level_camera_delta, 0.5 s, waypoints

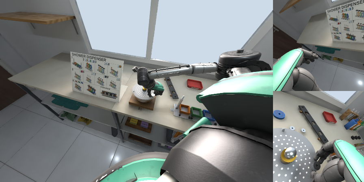R 115 444 393, 0 100 1, 87 0 50, 25, tips 15 26 124, 24 66 125, 7 66 126, -10 40 66, -22 39 60. L -361 165 127, 0 100 0, 53 0 -85, 96, tips 15 12 123, 21 -106 124, 4 -106 125, -13 -107 122, -28 -104 102. Base. Head -32 45. Camera 556, 1 72 69, 100 -2 0

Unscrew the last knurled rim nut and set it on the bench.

R500500500500500500488t500506500i500492500m500498499r500500500l501500500 L500500500 B500500500
